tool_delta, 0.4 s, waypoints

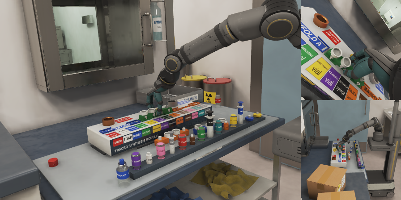R 1 279 924, 0 100 0, -63 0 78, 17, tips 13 24 105, 20 54 105, 5 53 105. Base. Camera 1145, -2 25 97, 100 7 0

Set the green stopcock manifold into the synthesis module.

R500499484500500501509t500493500i500506500m499506500 B500500500
